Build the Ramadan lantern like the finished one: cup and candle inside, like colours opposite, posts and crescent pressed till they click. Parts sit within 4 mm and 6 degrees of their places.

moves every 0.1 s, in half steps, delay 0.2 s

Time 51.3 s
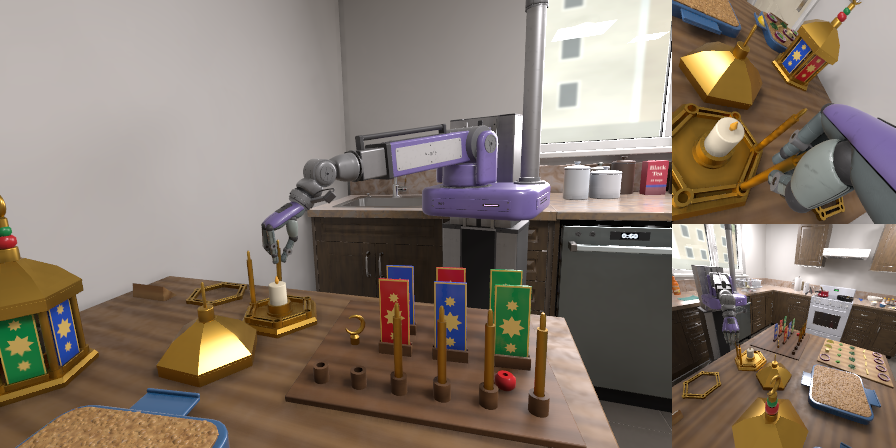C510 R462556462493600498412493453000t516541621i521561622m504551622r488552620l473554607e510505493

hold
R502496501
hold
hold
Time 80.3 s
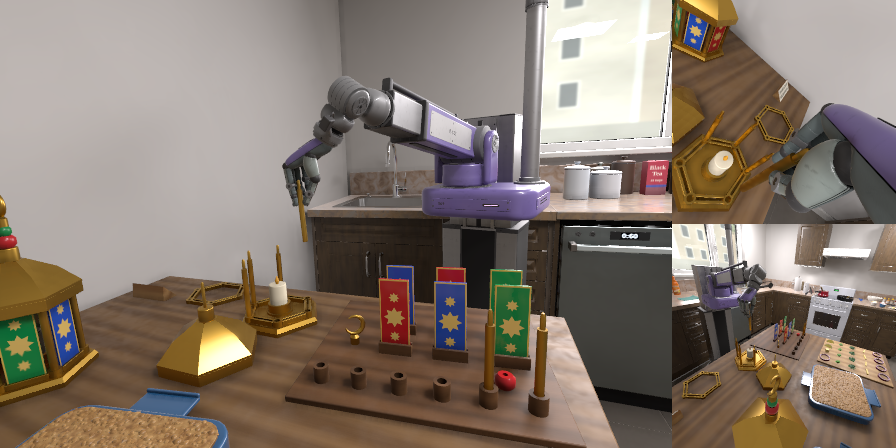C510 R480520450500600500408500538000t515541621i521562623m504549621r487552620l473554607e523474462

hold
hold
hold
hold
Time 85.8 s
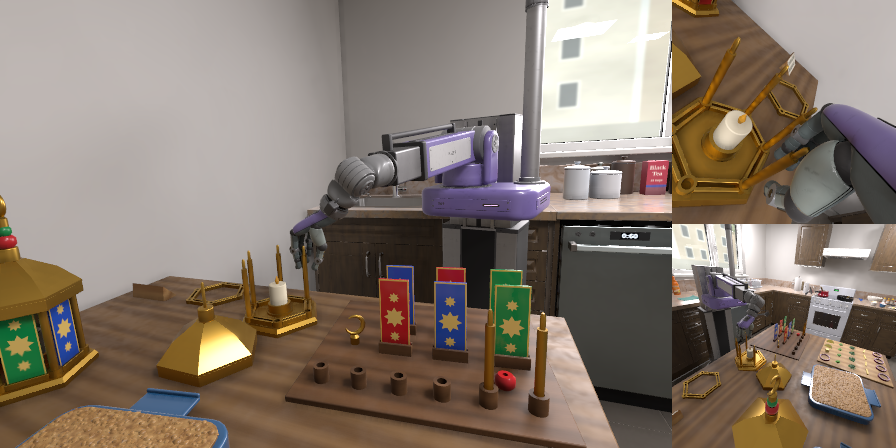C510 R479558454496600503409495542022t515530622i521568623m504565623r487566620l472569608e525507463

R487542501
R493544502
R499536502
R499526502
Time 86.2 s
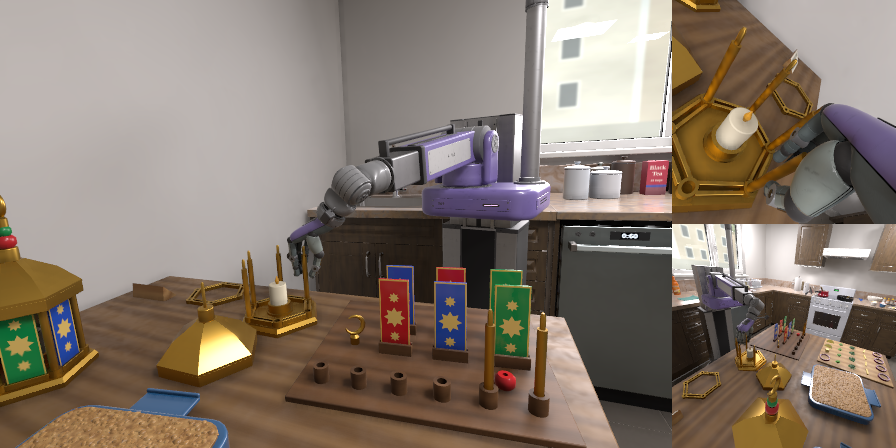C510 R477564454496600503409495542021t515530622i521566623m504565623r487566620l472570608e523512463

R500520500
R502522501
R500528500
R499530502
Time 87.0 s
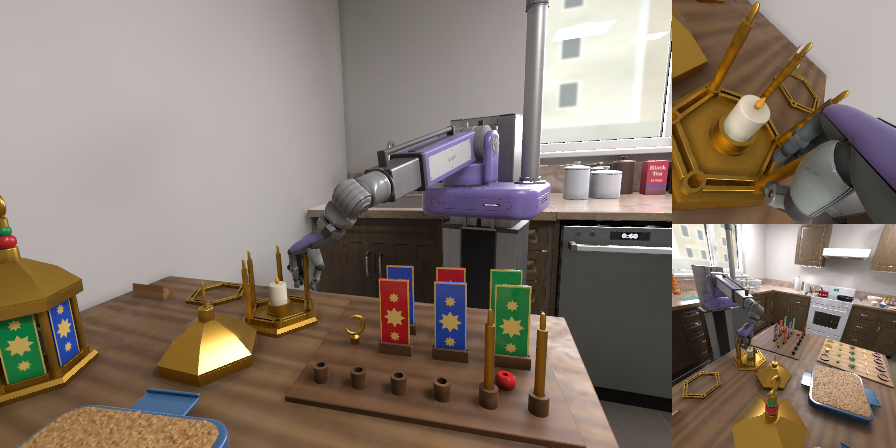C510 R477569454496600503409495542021t515530622i521565623m504565623r487566620l472570608e522517462

hold
R500506500
R500480500
R500442500
R499404502
R501386503
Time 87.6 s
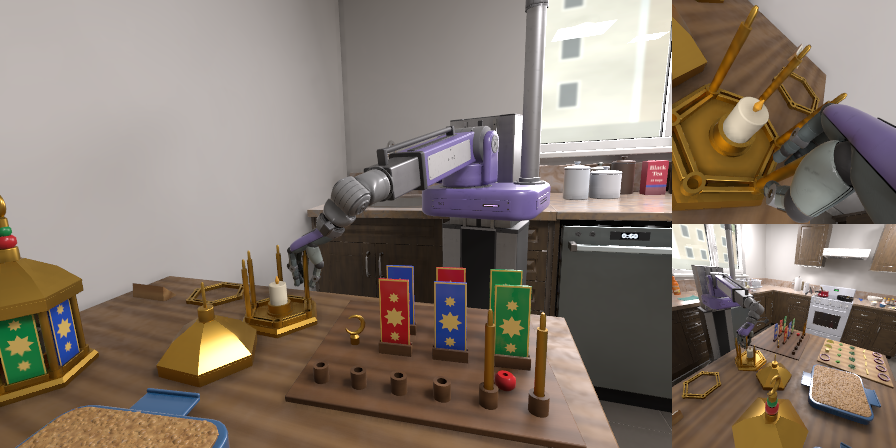C510 R477567454496600503409495542021t515530622i521565623m504565623r487566620l472570608e522515462

R502390501
R507410492500498500500
R516430480500494500500
R536454456500488500500
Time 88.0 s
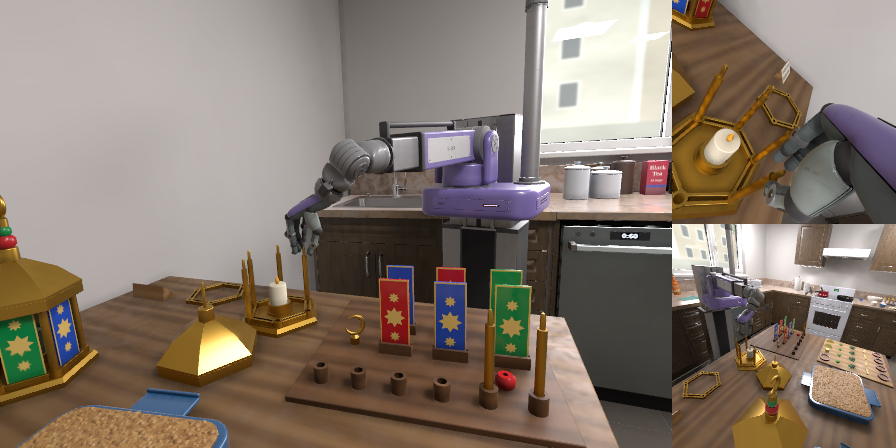C510 R477547454496600503409495542021t515530622i521565623m504565623r487566620l472570608e523500463

R554468430498482499500
R569482413498478499500
R571488407499476497500
R573492406499474497500
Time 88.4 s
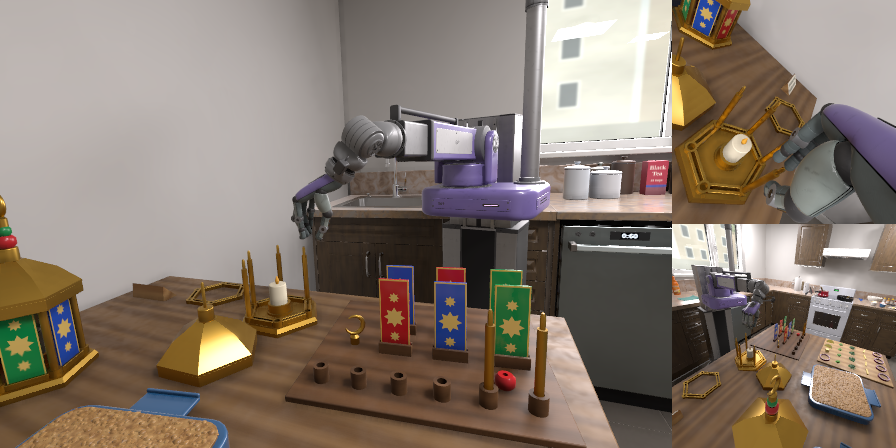C510 R485538443496600503406495533021t515530622i521565623m504565623r487566620l472570608e529491458

R573494406499474497500
R573496406498476499500
R572498405499476497500
R571500407497476497500
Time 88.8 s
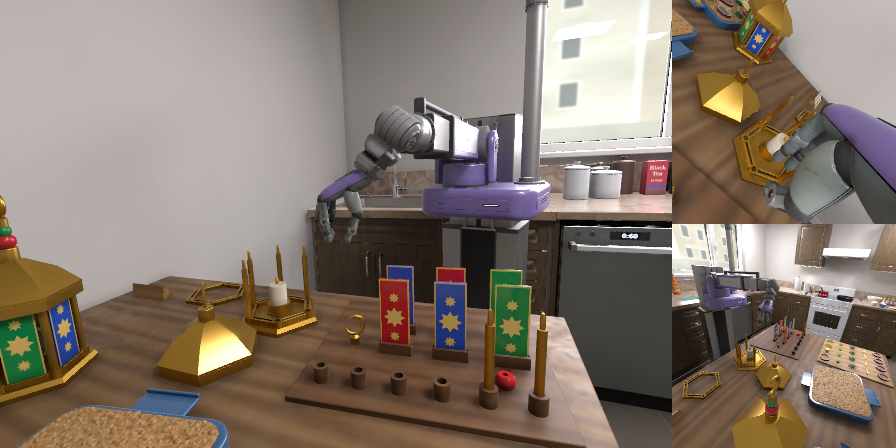C510 R500537424496600502402496517021t515530622i521565623m504565623r487566620l472570608e540489446

R573500408497474497500
R573502408499474497500
R573504406499474497500
R572504405499476497500
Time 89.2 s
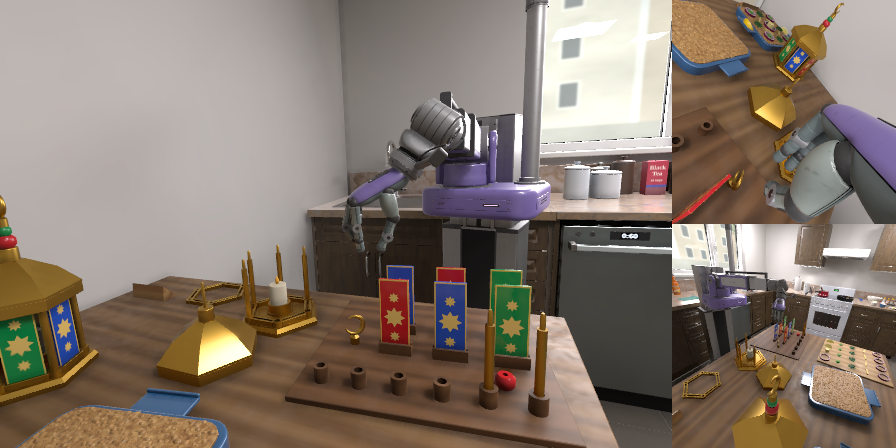C510 R514537406497600501400497500021t515530622i521565623m504565623r487566620l472570608e552489434

R571504407499476497500
R571504407499476497500
R570508409499474497500
R570510409499474497500
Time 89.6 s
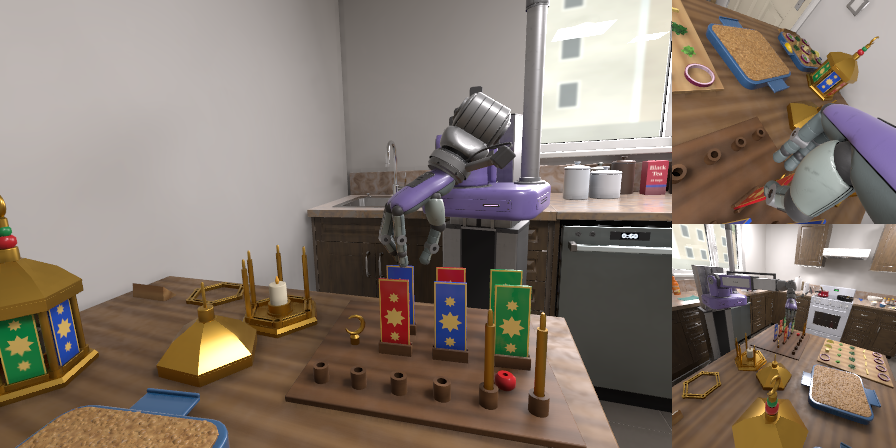C510 R528538386498600501401498484021t515530622i521565623m504565623r487566620l472570608e562489420

R566512414497476497500
R554514430499482497500
R537514452498488499500
R520510475498492499500
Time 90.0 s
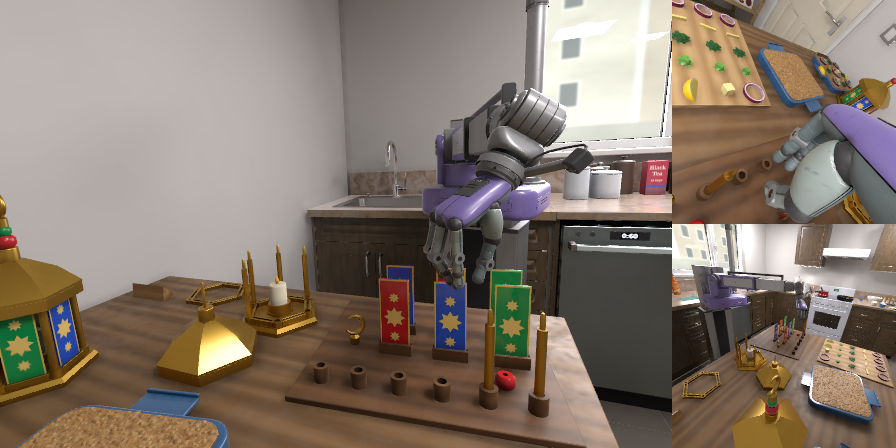C510 R542541368500600500405500468021t515530622i521565623m504565623r487566620l472570608e572491407

hold
R501498503
hold
hold
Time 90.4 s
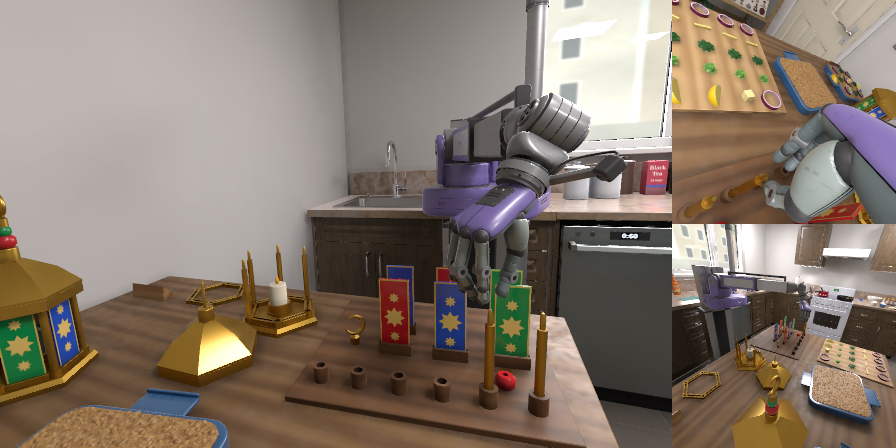C510 R546543363500600500407500463021t515530622i521565623m504565623r487566620l472570608e575493402

hold
hold
R497496503
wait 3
R499520502
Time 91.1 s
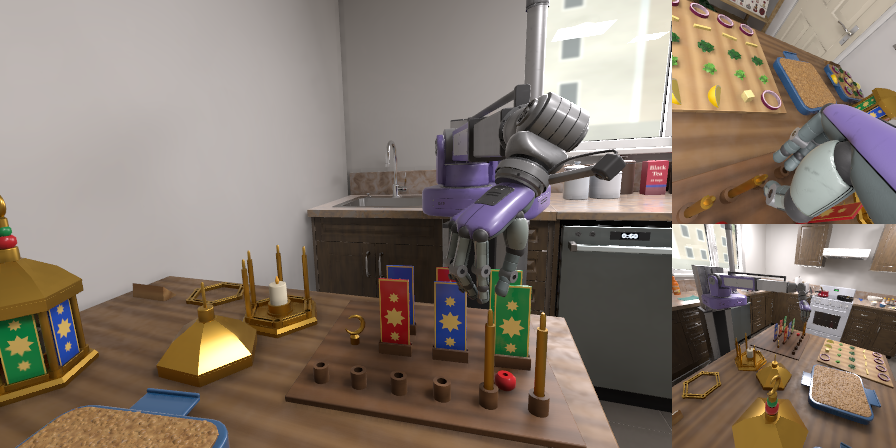C510 R546542363500600500407500463021t515530622i521565623m504565623r487566620l472570608e575493402

R499546502
R499568502
R499574502
R499562502
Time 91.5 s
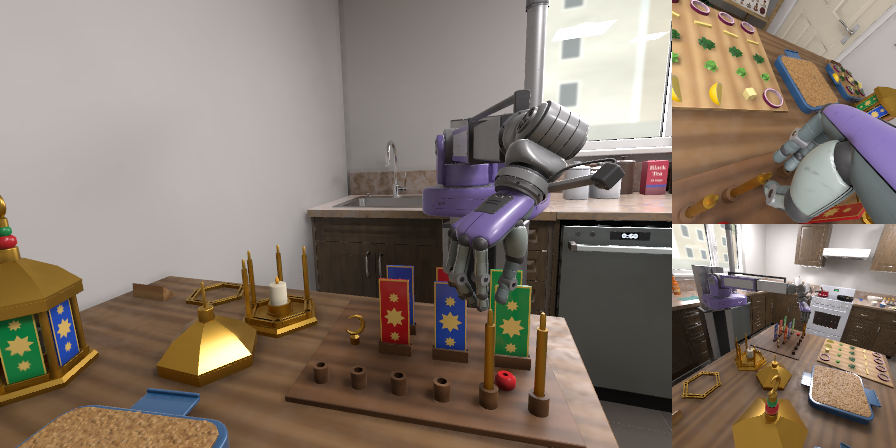C510 R546547363500600500407500463021t515530622i521565623m504565623r487566620l472570608e575496402

R499542504
R500520504
hold
hold
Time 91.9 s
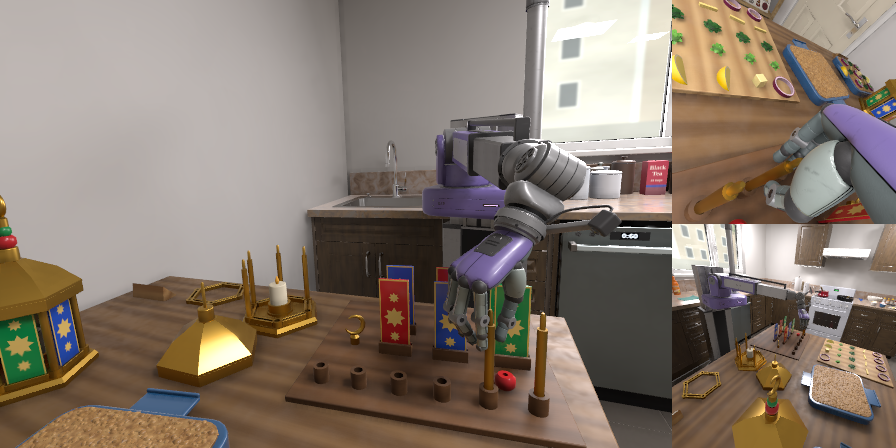C510 R546559363500600500407500463021t515530622i521565623m504565623r487566620l472570608e575507402

Rt500503500i500497500m500499500r500497500l501504500
Rt500506500i500494499m500495500r500494500l501501500
Rr500494500
Rt500505500i500496499m500495500r500494500
Rt500504500m500495500r500494500
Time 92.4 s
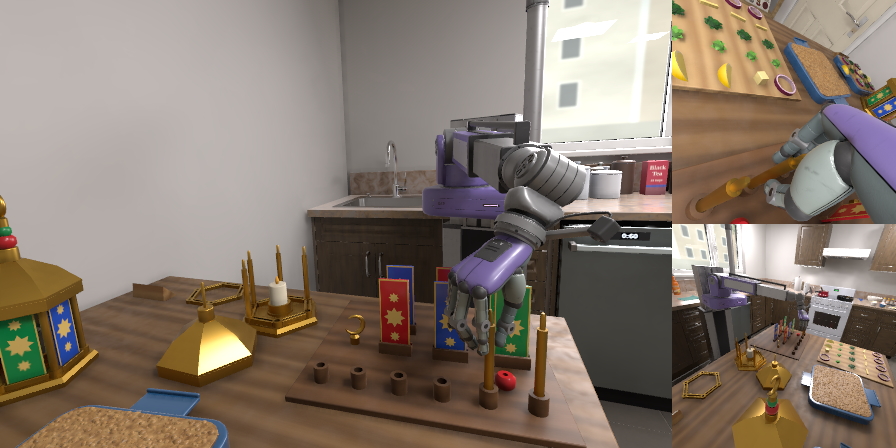C510 R546560363500600500407500463016t515532622i521562623m504564623r487563620l472572608e575508402

Ri500502500m500495500r500494500
Rt500499499i500504501m500495500r500494500l500504500
Ri500504501m500495500
Rt500502499m500501500r500502500
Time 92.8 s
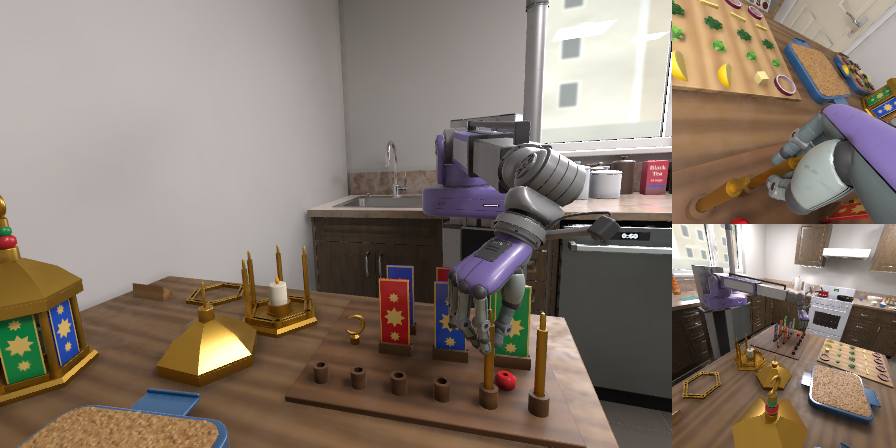C510 R546560363500600500407500463007t515537623i521561622m504557623r487555620l473571608e575508402

Rt501508498i500498499m500501499
Rt500500501m500498500r500499500l500499500
Rt500501501i500495499m500496500l500496500
Rt500501499i500499500m500501500r500500499l500493500
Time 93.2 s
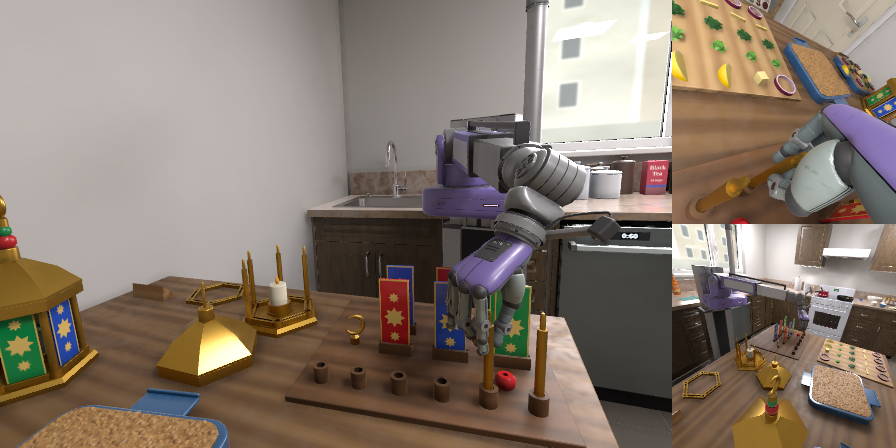C510 R546560363500600500407500463006t515538621i521564623m504555623r487554620l472575608e575508402

Rt501507497i500498500m500501499l500491500
Rt502511495i499496499m500500499l500490500
Rt501509497i499494499r500501500l500489500
R499494502t501507497i499493498
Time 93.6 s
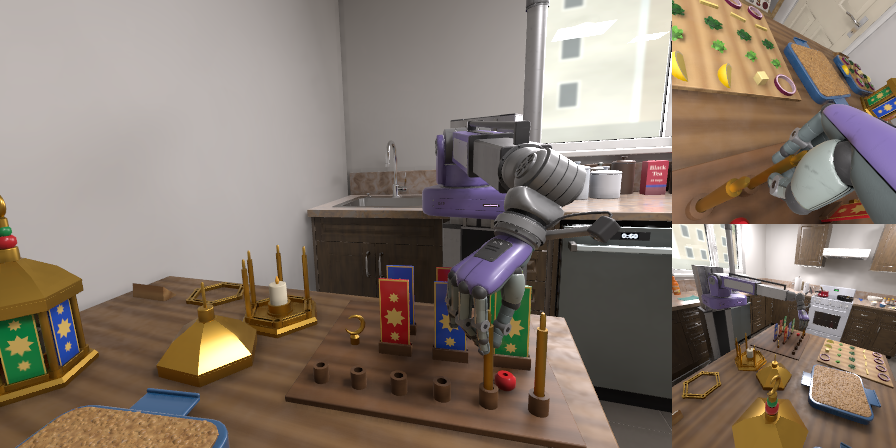C510 R546560363500600500407500463004t515539621i521563623m504554622r487553619l472567608e575508402

R499480502t501506498m500499500
R499462504t501507497i500492498m500498499r500499500l501498500
R498446506
R492438510500498500500
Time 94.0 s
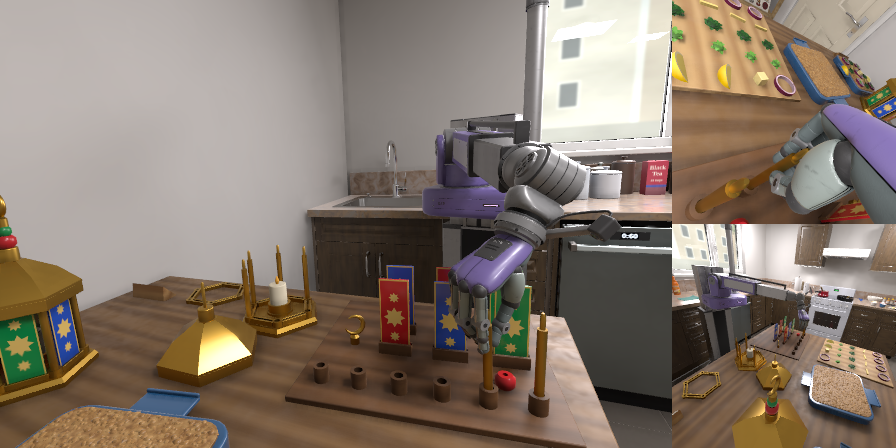C510 R546559363500600500407500463002t515541621i521563623m504553622r487554619l472557608e575507402

R469436525500492500500
R445442544500486500500
R426448560500482500500
R417454567500478500500
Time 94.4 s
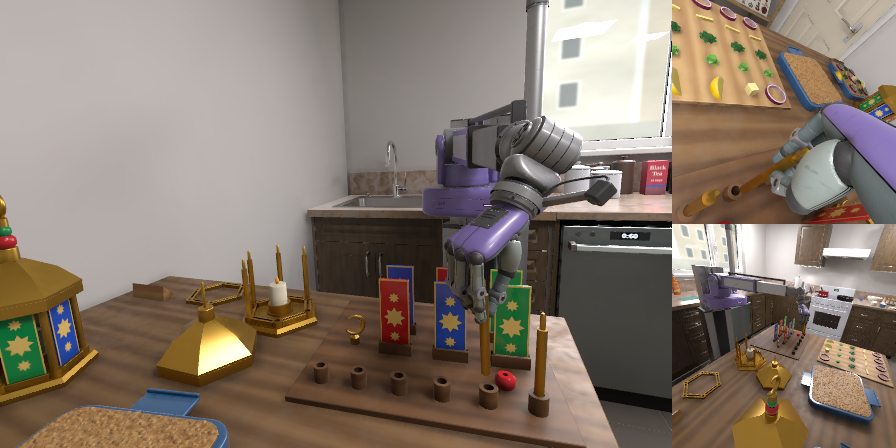C510 R544548365500600500408500462001t514541620i521562623m504552621r487553619l473556607e573498404

R414456570500476500500
R412460570500476500500
R411460572500478500500t503507498
R411462572500478500500
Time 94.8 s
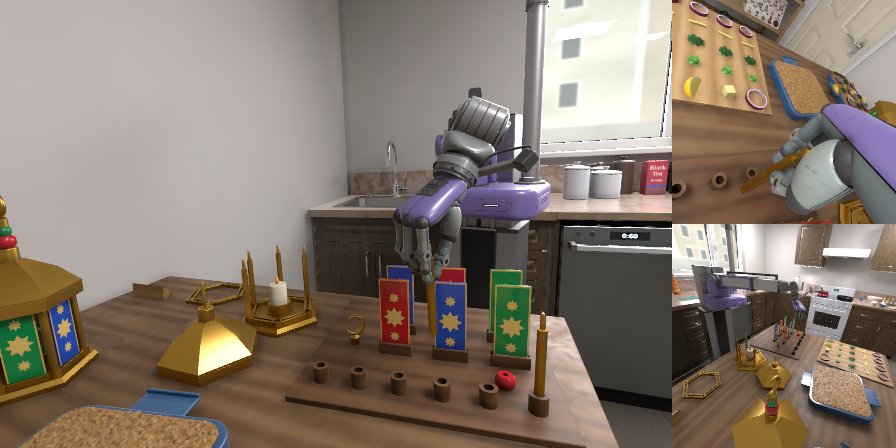C510 R528539377500600500414500449001t514541620i521562623m504551621r487553619l473556607e558490418

R411466573499476502500
R409466573499476502500
R409468573500476500500
R409468573500476500500
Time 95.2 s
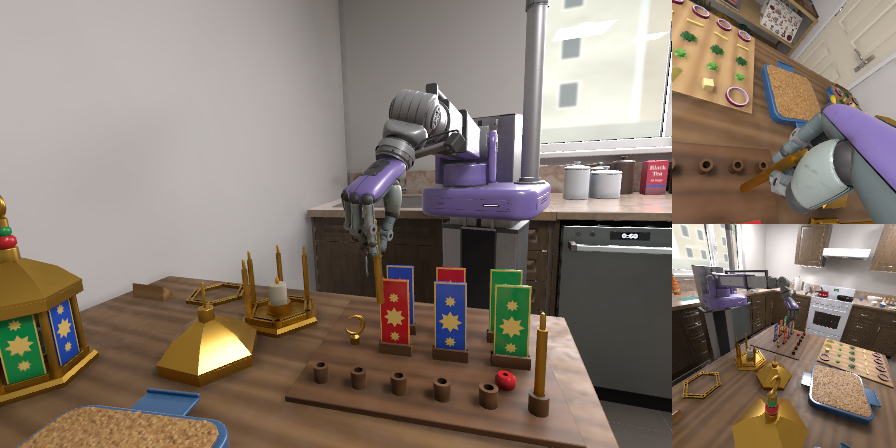C510 R511532390500600500423500436001t515541621i521562623m504551621r487553619l473556607e541484433

R409470573500476500500
R408470575500476500500
R408472575500476500500
R409474573499476502500
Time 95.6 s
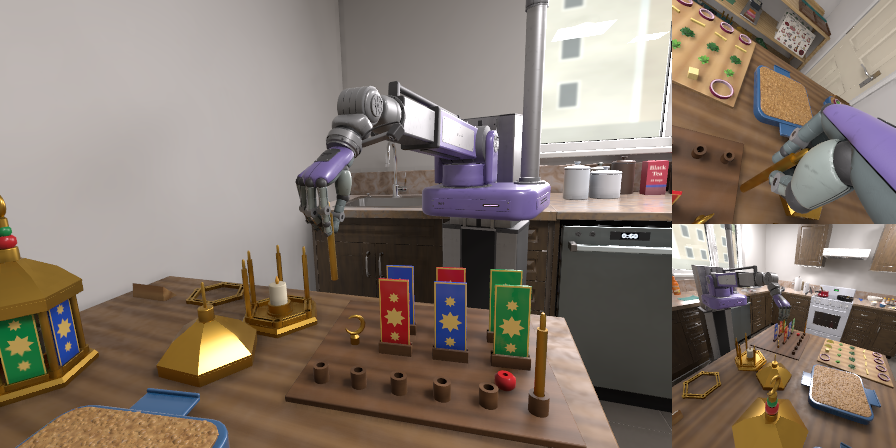C510 R493526404500600500435500424001t515541621i521562623m504551621r487553619l473556607e524479448

R412478570499476502500
R415482569500478500500
R430490557500482500500
R448496542502486501500t502506498i499491498l500499500
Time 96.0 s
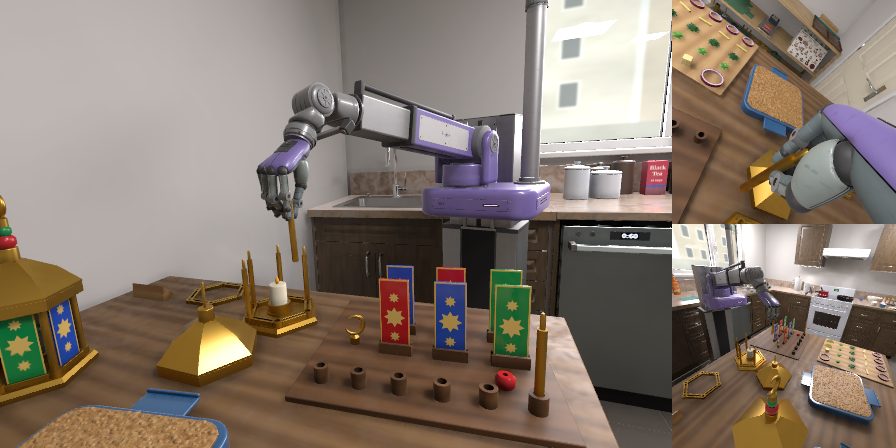C510 R475522418500600500448499414001t515541621i521562623m504551621r487553619l473556607e505475461

R474500524
hold
R501500503500500500500
R502498501t502508497r500499500
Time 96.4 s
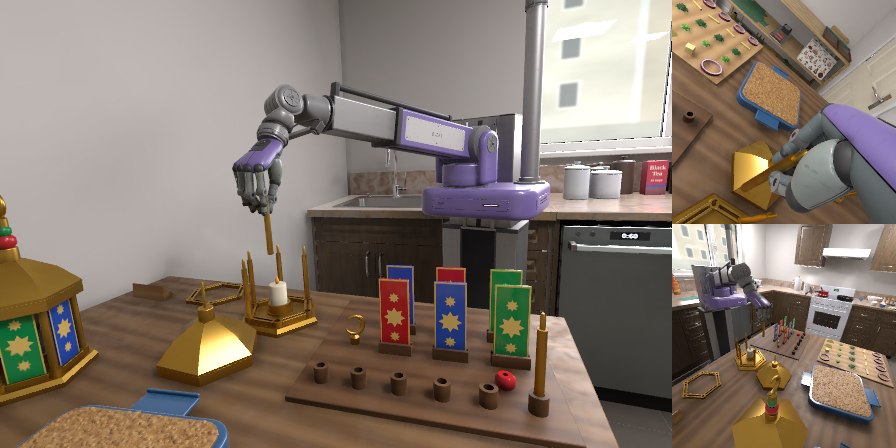C510 R464521426500600500457500410001t515540621i521562623m504551621r487553619l473555607e493474468

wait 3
R502498501
hold
R504498501
hold
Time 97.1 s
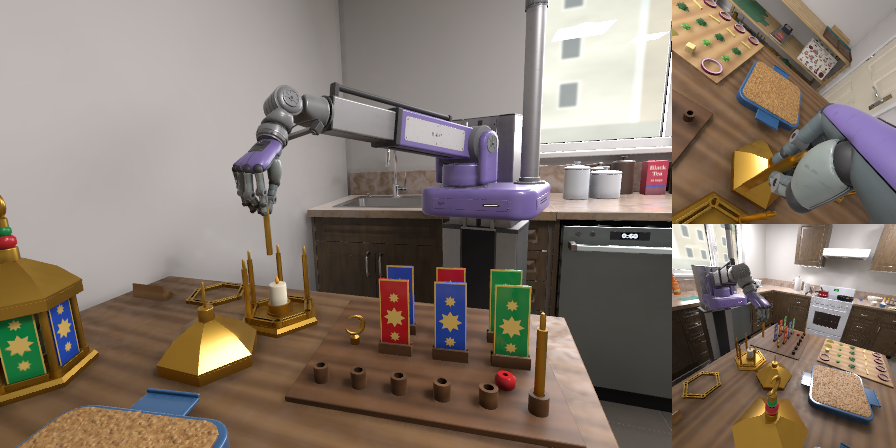C510 R464521426500600500457500410001t515540621i521562623m504551621r487552619l473555607e493474468

R502498501
hold
R501508503
R501526503
R501548503
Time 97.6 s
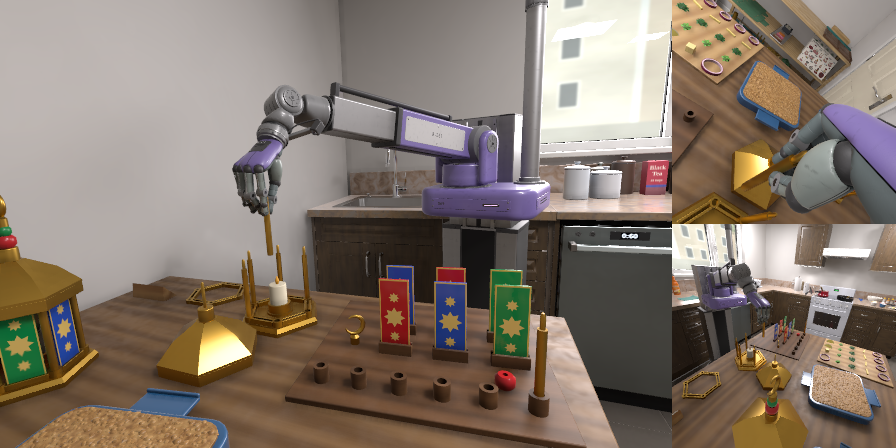C510 R464521426500600500457500410001t515540621i521562623m504551621r487552619l472555607e493474468

R502566501
R502576501
R501582503
R501582503
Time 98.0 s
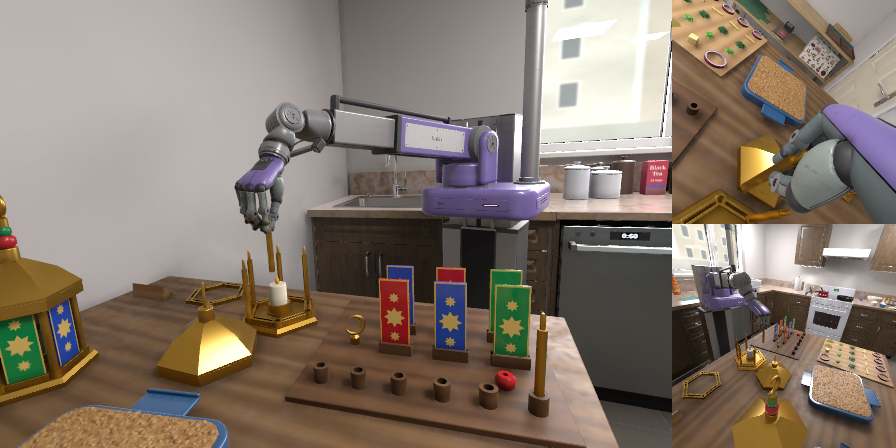C510 R465531426500600500457500410001t515540621i521562623m504551621r487552619l473555607e493482468

R501580503
R501570503
R501554503
R501534503
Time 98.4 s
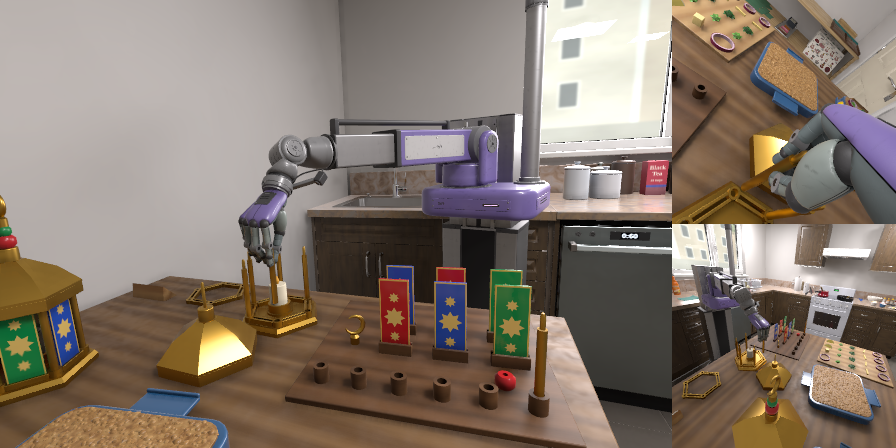C510 R465548426500600500457500410001t515540621i521562623m504551621r487552619l473555607e493496468

hold
hold
hold
hold
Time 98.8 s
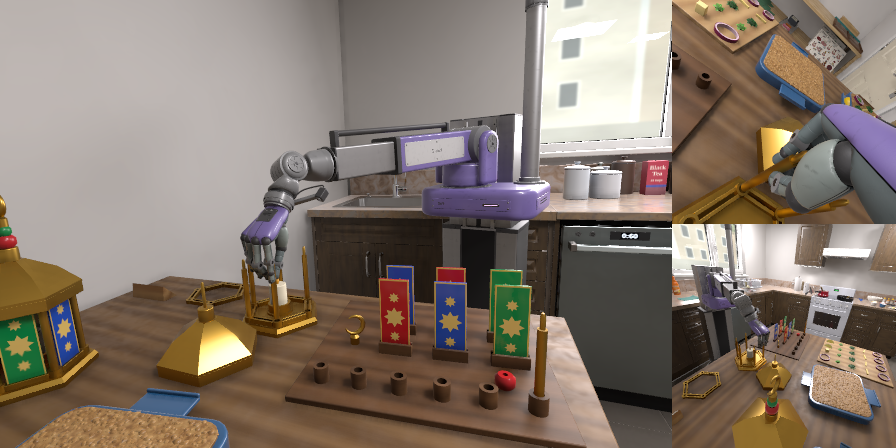C510 R465554426500600500457500410001t515540621i521562623m504551621r487552619l473555607e493503468

hold
R501500503
R499502502
R499506502
R500508500
R502510501
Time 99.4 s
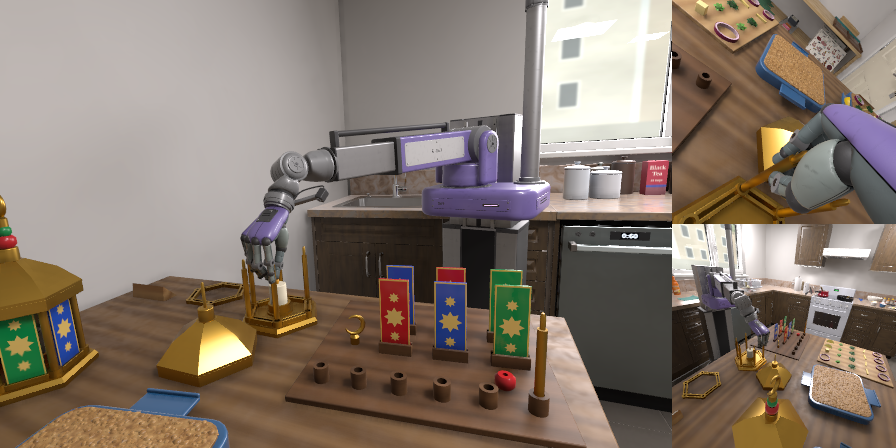C510 R465555426500600500457500410001t515540621i521562623m504551621r487552619l473555607e493503468

R501508503
R501504503
hold
hold
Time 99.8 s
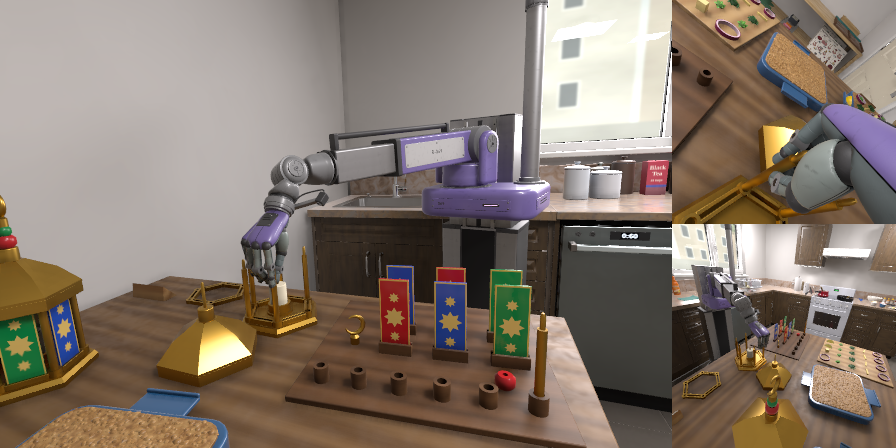C510 R465557426500600500457500410001t515540621i521562623m504551621r487552619l473555607e493505468

R501504503
R501508503t501506498i500493498m500499500
Rt500502499i500498499
Rt500499500i500501500m500501500
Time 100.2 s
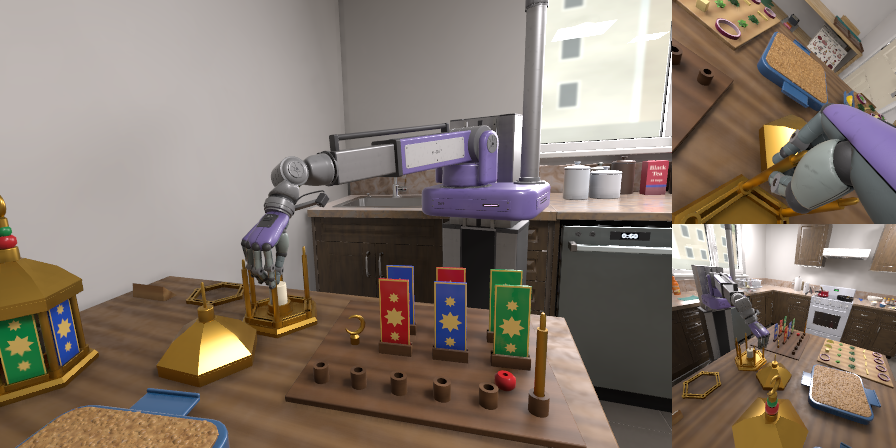C510 R465558426500600500457500410001t515540621i521562623m504551621r487552619l473555607e493505468

Rr500501500l500501500
Rt500499500i500501500m500502500r500502500l500502500
Rt500499500m500502500r500502500
Rt500497500i500503500m500504500r500504500l500504500
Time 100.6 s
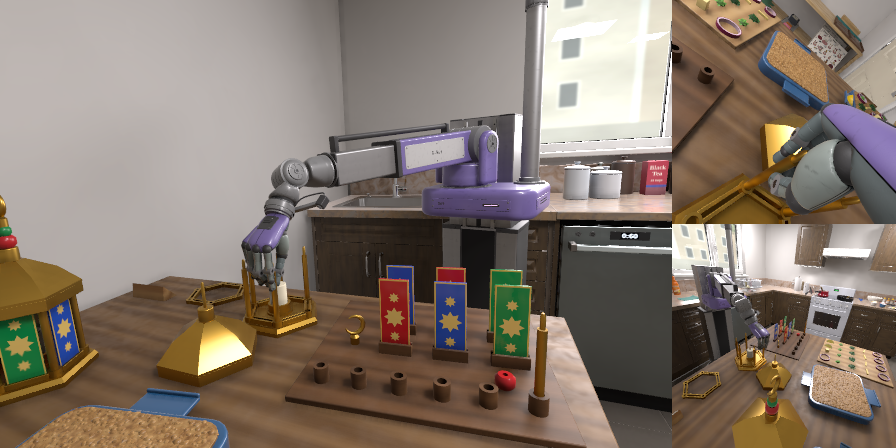C510 R465558426500600500457500410003t514539622i521563623m504551621r487553619l473555607e493506468

Rt501492500i500506500m500510501r500509500l500506500
Rm500510501r500510500l499510500
Ri500502500m500508501r500508500l500508500
R500502500t500497500i500499500m500504501
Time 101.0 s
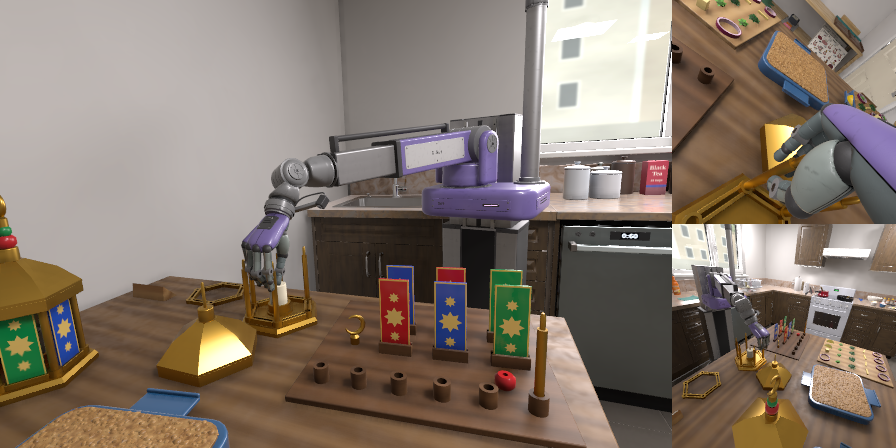C510 R465558426500600500457500410015t515534622i521568623m504559621r487560619l472561608e493506468

R502518501i500498500m500502501
R504534500i500497501l500501500
R504544500m500501500
R502544501
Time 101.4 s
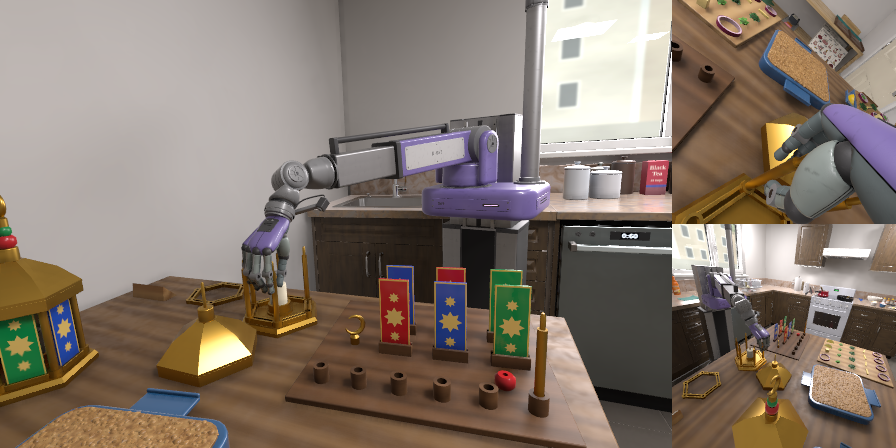C510 R465560426500600500457500410021t515530622i521568623m504565623r487566619l472567608e493507468

R501536503
R501528503
R501524503
R501526503
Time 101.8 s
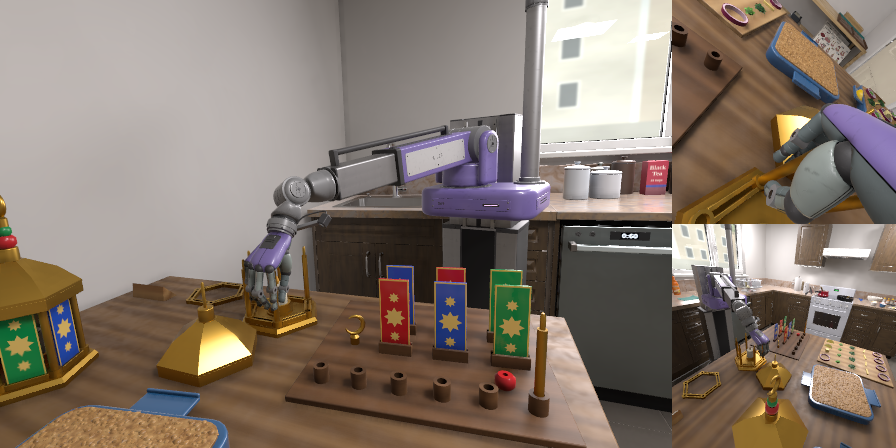C510 R465568426500600500457500410021t515530622i521566623m504566623r487566619l472568608e494514468

R500532500
R500536500
hold
hold
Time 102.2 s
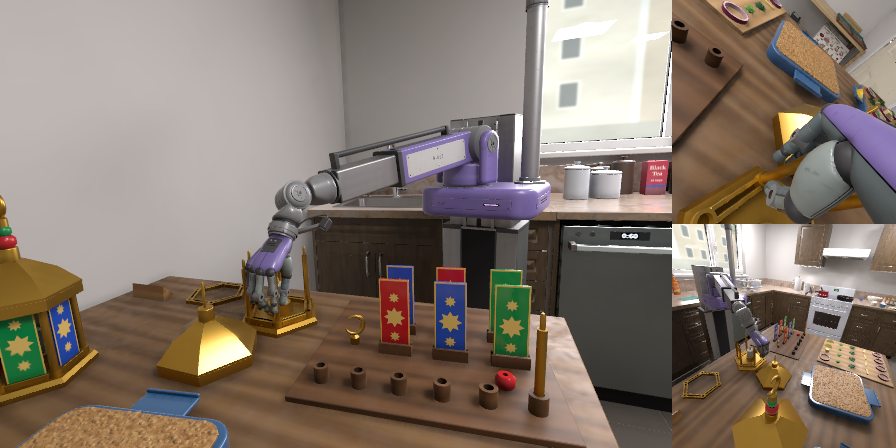C510 R465570426499600500457499410021t515530622i521566623m504566623r487566619l472568608e494516468

hold
R499510502
R499484502
R500444500
R500402500
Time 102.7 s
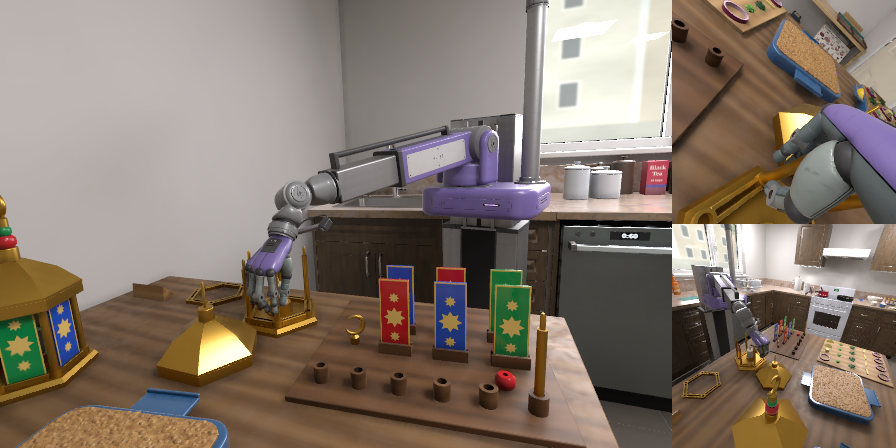C510 R465570426500600500457500410021t515530622i521566623m504566623r487566619l472568608e493516467

R501382503
R504388501
R510408495
R525432486
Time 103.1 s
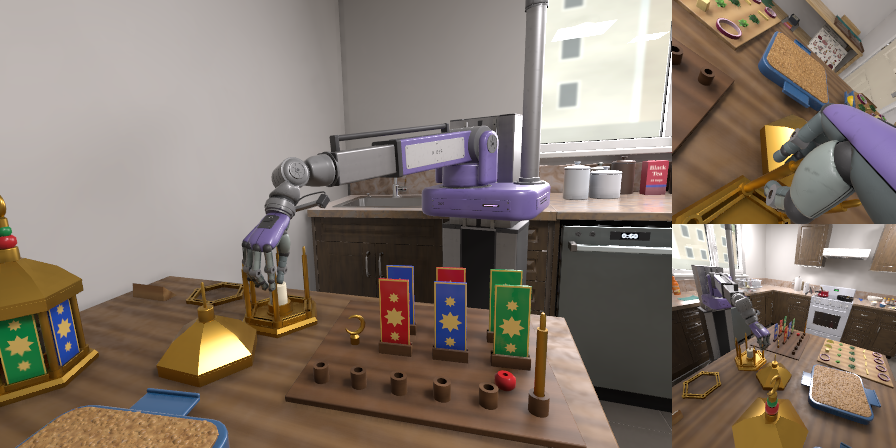C510 R465555426500600500457500410021t515530622i521566623m504566623r487566619l472568608e494503468

R551456466
R577470448
R595482435500498500500
R600486431
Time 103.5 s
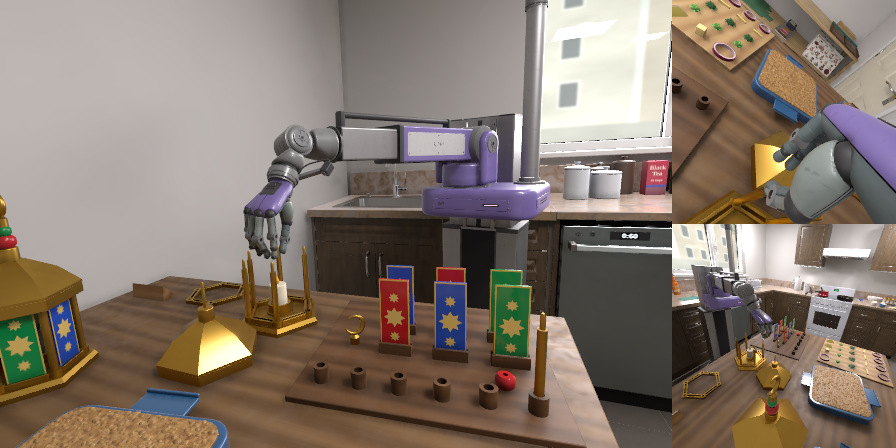C510 R470540423500600500457500410021t515530622i521566623m504566623r487566619l472568608e498491465

R600490431
R600494431
R600496431
R600496431498498499500
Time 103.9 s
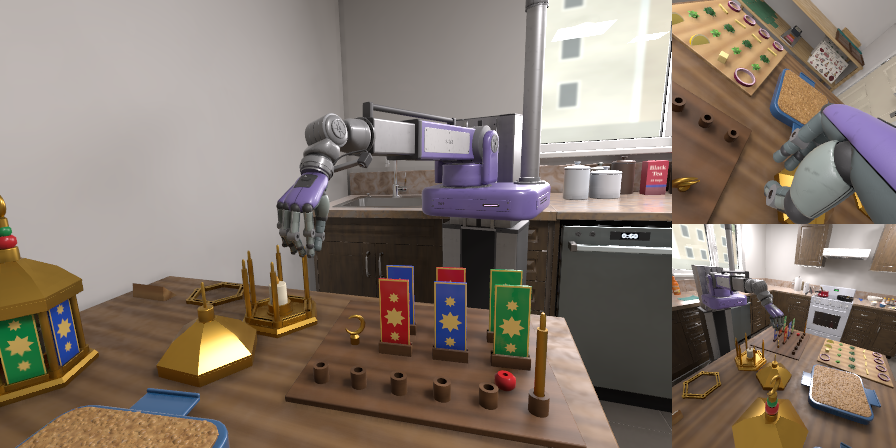C510 R489537409499600501458500409021t515530622i521566623m504566623r487566619l472568608e514488454

R600498431
R600500431
R600502431
R600502431
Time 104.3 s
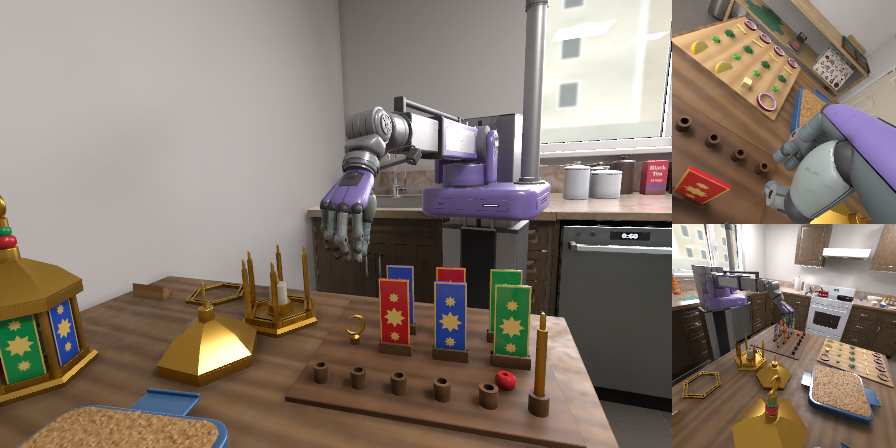C510 R509537395499600500459500409021t515530622i521566623m504566623r487566619l472568608e531488443

R600502433
R600502431499498497500
R599504430
R599506430
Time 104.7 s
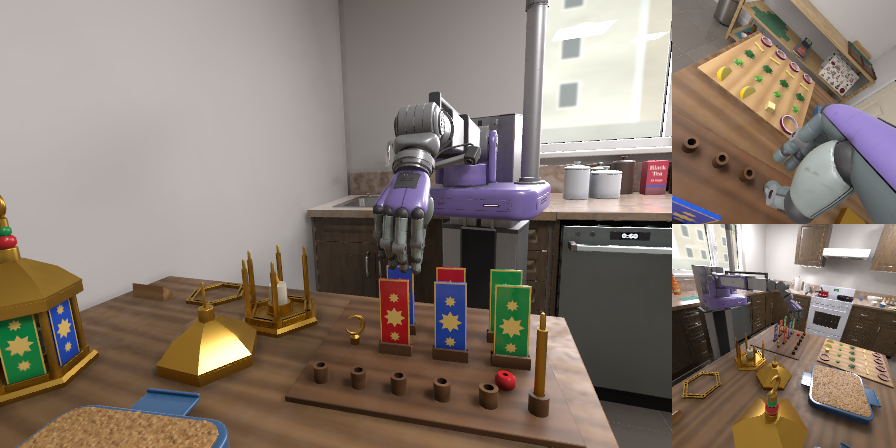C510 R529538381499600500459500409021t515530622i521566623m504566623r487566619l472568608e547489431

R598508432
R594510437
R576514449498498499500
R556516463
